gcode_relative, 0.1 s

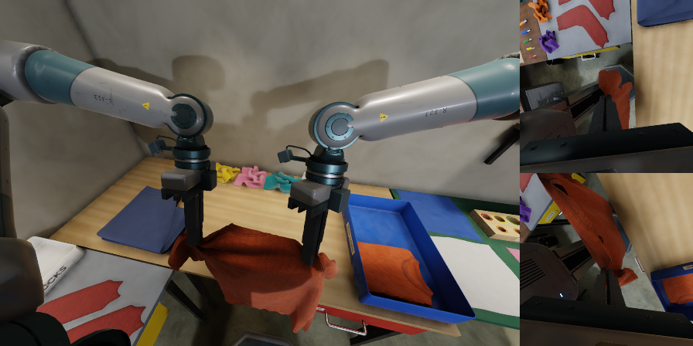R 313 -60 313, -42 0 -91, 69 -64 -33, 4. L 313 191 312, -42 0 -91, 91 0 -42, 3. Base. Camera 139 15 675, 75 12 -65, 16 -99 0

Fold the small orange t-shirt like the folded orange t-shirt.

T1 G91 G1 X5.7 Y0.0 Z-12.3 A0.0 B0.0 C0.0 S2.8
T2 G91 G1 X6.0 Y-0.6 Z-13.3 A0.0 B0.0 C0.0 S0.0
